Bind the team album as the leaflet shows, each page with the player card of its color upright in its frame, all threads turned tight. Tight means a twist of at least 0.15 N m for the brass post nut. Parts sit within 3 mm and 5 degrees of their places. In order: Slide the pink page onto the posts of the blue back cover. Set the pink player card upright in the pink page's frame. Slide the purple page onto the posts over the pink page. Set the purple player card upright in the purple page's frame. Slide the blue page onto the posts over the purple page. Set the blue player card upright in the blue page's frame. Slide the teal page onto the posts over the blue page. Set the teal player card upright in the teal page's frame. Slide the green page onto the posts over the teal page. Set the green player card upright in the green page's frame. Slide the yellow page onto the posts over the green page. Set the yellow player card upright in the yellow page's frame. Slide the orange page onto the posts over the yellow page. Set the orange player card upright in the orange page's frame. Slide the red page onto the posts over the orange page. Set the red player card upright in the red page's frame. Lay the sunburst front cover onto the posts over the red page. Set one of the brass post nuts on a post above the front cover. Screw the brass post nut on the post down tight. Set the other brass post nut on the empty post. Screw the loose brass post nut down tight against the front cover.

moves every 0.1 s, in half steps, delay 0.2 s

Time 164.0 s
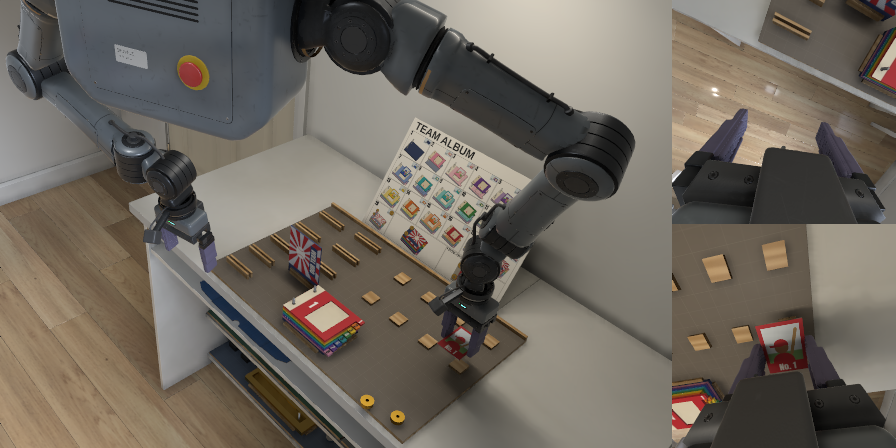C537 R583740488501600500569500427055e598608448 L451722516510598514583500444094e374647559

R381486541
R379486541
R379488541e472568526
R380488539e466574533
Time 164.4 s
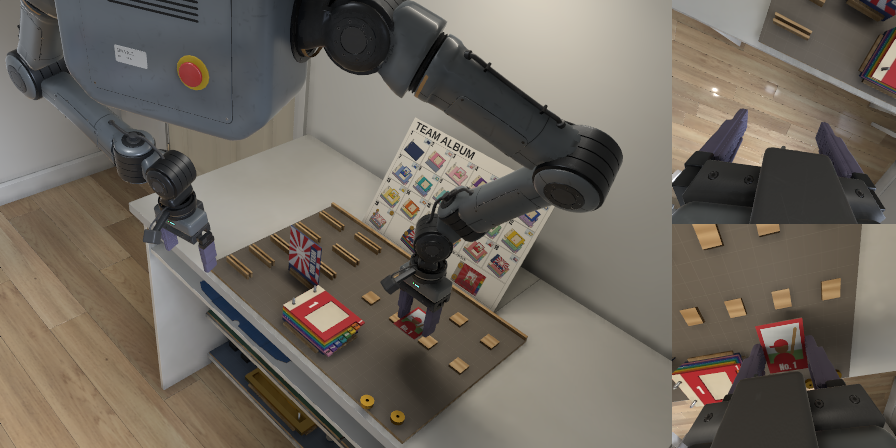C537 R558737496500600500569500427055e594620450 L451722516510598514583500444094e374647559

R388486538
R399490533499498503500
R424500526
R450510515
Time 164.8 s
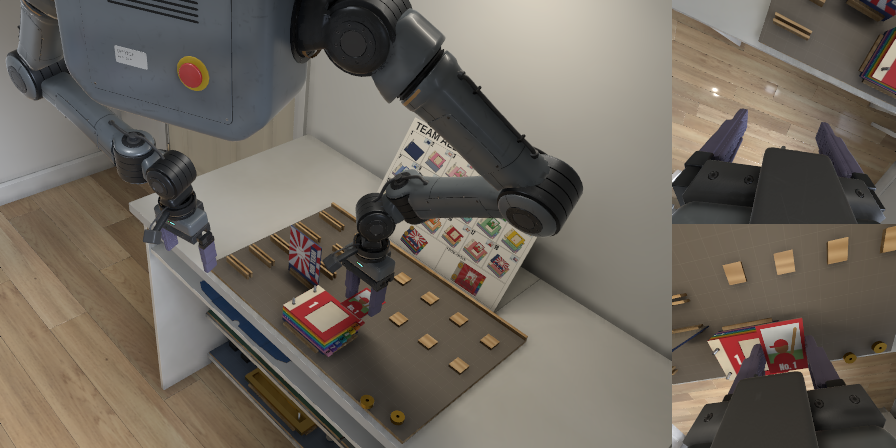C537 R532734505500600500569500427055e585636457 L451722516510598514583500444094e374647559

R474522506
R492532501
R500522500
hold
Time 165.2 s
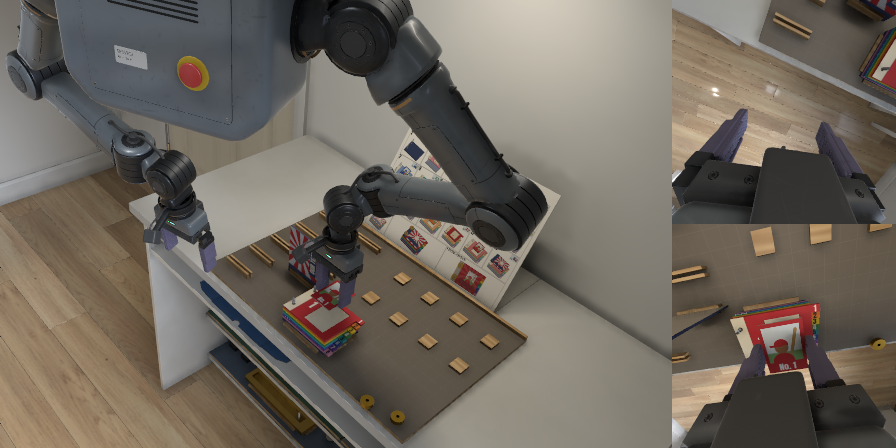C537 R523737508500600500569500428055e580642459 L451722516510598514583500444094e374647559

hold
hold
R495514493
R489528487502502499500
